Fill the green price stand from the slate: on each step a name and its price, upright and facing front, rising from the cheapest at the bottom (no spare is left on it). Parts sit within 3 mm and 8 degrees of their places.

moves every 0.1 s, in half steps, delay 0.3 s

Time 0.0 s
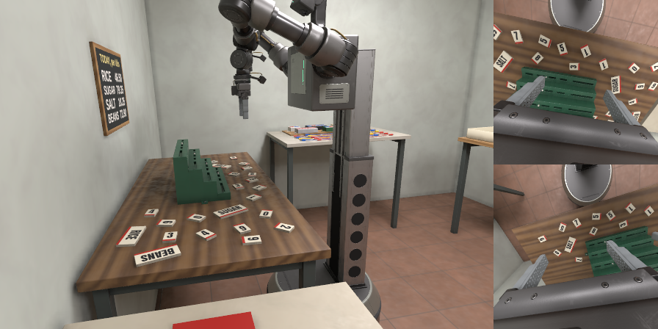C516 R499510625500600500513500401110e499425687 L496535553500600500513500401110e497443496

hold
R500496500 L500496500
R500484500e500484500 L500484500e500484500
R500468500e500466500 L500468500e500468500
R501452498e500454500 L502452501e500454500
R503444499e504452502 L503444499e504448497
R502444501e505452503 L500446500e504448497
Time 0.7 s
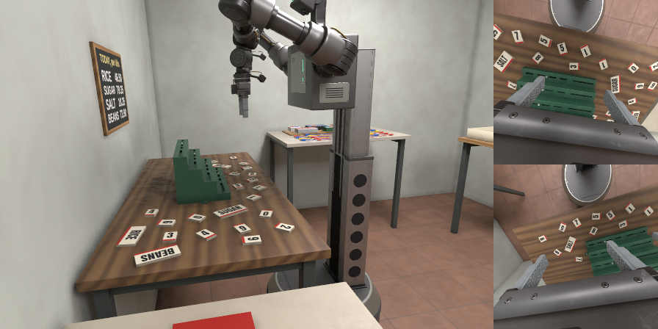C516 R499507625500600500513500401110e499422687 L496532553500600500513500401110e497440496

R500454500e502454501 L500454500e500454500
R500458500e500456500 L500458500e500458500
R500460500e498458499 L500458500e500458500
R500456500e500458500 L500456500e500456500
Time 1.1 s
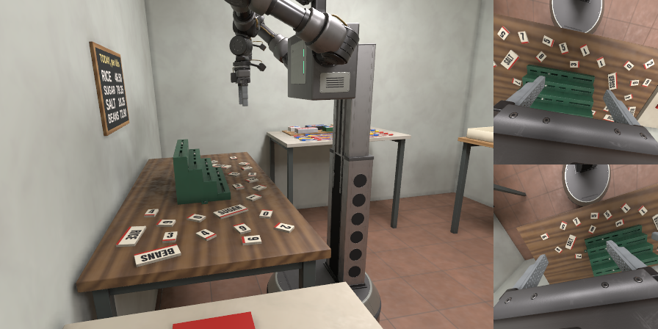C516 R499496625500600500513500401110e500412687 L496521553500600500513500401110e497429496

R500458500e498458499 L500458500e500458500
R500460500e498458499 L500460500e497460501
R500470500e493462496 L502470501e495466502
R500484500e493476496 L500484500e495480502
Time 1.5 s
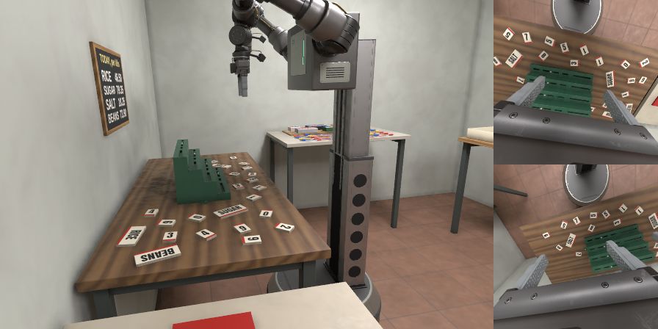C516 R499487625500600500513500401110e500403687 L496512553500600500513500401110e497421496

hold
hold
hold
hold
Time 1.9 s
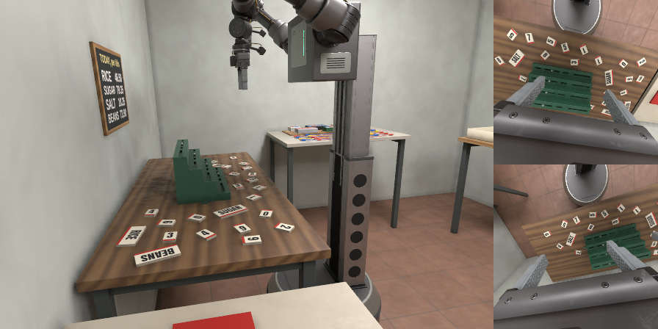C516 R499483625500600500513500401110e499398687 L496508553500600500513500401110e496416496

hold
hold
R497500492498502499500
R491502482493506496500
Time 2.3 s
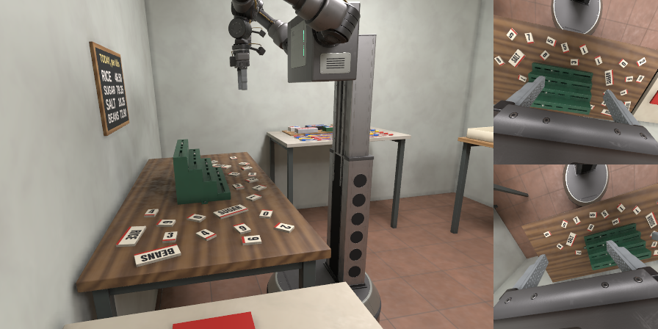C516 R499483625500600500513500401110e499398687 L496508553500600500513500401110e496416496

R485504468487510491500
R478506455482516486500e469540507
R468510445477524483500e462554507 L500500500
R456512437473530482500e459564510
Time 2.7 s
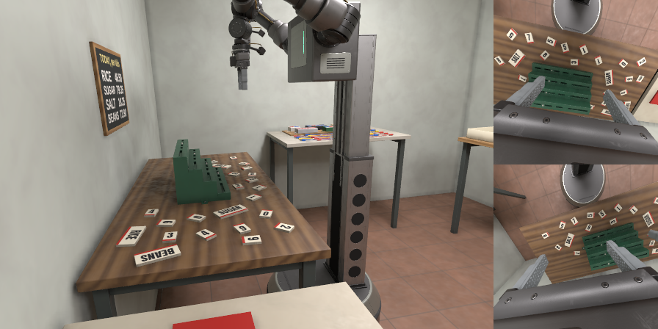C516 R498483621503600495510495401110e497400687 L496508553500600500513500401110e496416496

R445516433471534478500e456574511
R431520433468542474500e456588511
R415528438469548473500e459596514
R403540449470554471500e464606517
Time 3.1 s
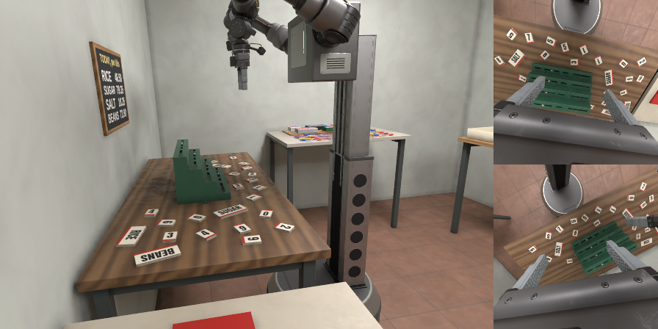C516 R490486609514596476488478403110e488413688 L496508553500600500513500401110e496416496

R389554462471560469500e472610519
R382570484476562467500e479616523
R377586501481566467500e487614520
R382602522484566469500e498610526
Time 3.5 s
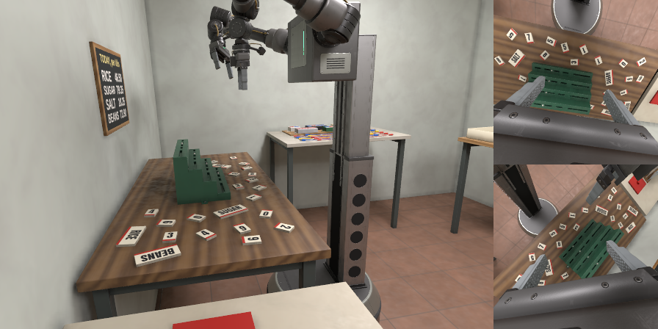C516 R470494598519585451449466421110e481433691 L496508553500600500513500401110e496416496

R390616542488566471500e506606523
R401626559494564472500e513602523 Le500498500
R417632572498560474500e517594523
R436632579501554476500e520584522
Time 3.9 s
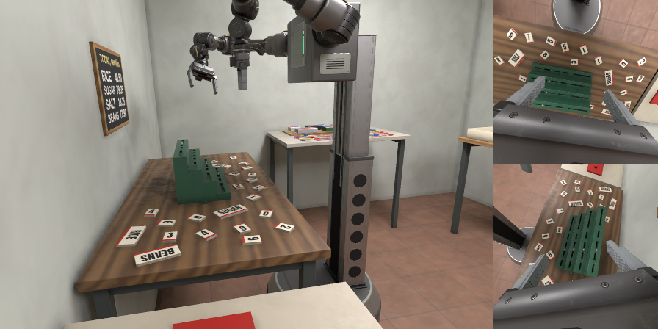C516 R446514601511575435413475457110e479456695 L496508553500600500513500401110e496416496

R450614578504548479500e522564518
R468604574507540483500e522558514
R480586564505532487500
R488562548505524491500
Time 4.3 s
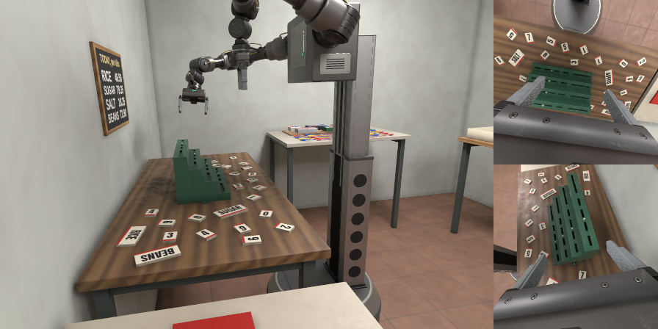C516 R432540617499574433401492493110e483473699 L496508553500600500513500401110e497416496

R493538530503514495500
R497516514
R499502502502502501500
R501498498
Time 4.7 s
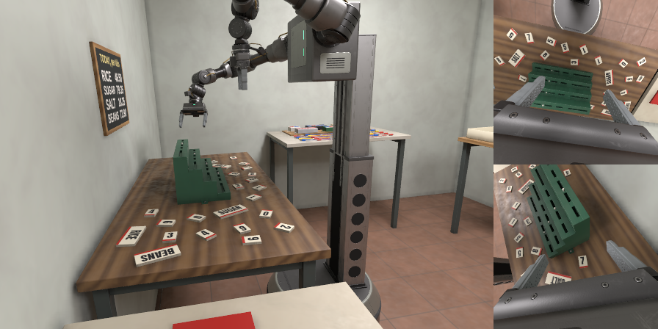C516 R429554628493576436401500511110e486480701 L496508553500600500513500401110e496416496

hold
hold
R500508500500500500460
R500522500500500500460
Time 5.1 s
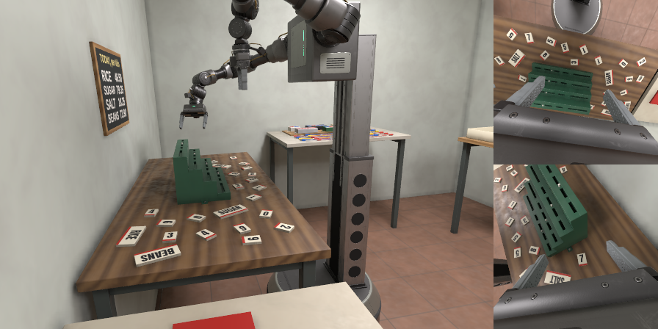C516 R429554628492577436401500512110e486480701 L496508553500600500513500401110e496416496

R501544498500500500460
R501562498500500500460
R501586498500500500460
R501604498500500500470
